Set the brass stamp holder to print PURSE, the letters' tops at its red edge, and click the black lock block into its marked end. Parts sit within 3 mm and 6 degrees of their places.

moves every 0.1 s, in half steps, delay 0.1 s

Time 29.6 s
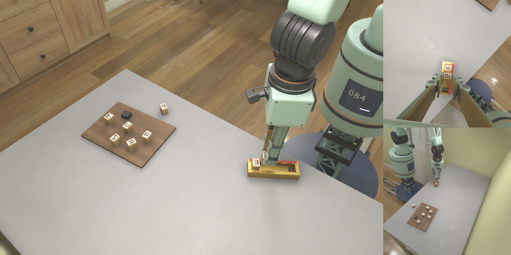C548 R547661373500600500509500600025e585469406

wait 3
R500504500500498500500
R500508500
R498510499
R498510499
R498510499
R500512500
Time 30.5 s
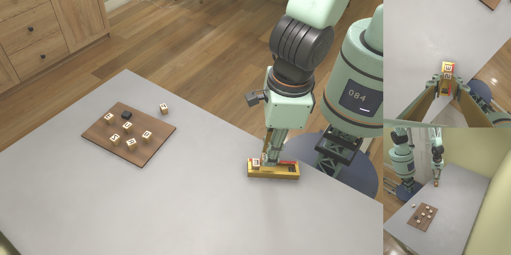C548 R547664373500600500509500600025e583471404

R500512500
R500512500
R500510500
R500510500
R500510500
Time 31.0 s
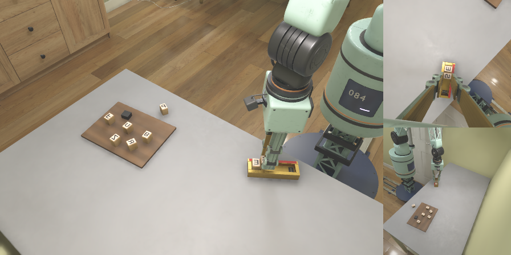C548 R547666373500600500509500600025e581473402

R500512500
R500512500
R500510500
R500508500
R497506501
